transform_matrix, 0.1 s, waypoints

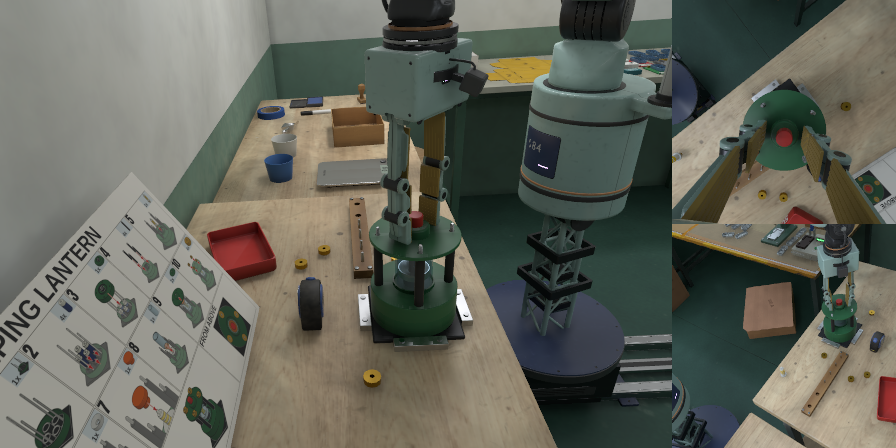R 754 448 180, 0 0 -100, 90 44 0, 58. Base. Camera 1049 998 525, -26 -83 -49, -94 33 -6
matrix: -0.440 0.898 0.000 0.754 0.898 0.440 -0.002 0.448 -0.001 -0.001 -1.000 0.180; gripper: 0.058
base: 0.000 0.000 0.000

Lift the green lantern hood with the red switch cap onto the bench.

matrix: -0.440 0.898 0.003 0.754 0.898 0.440 0.004 0.448 0.002 0.004 -1.000 0.178
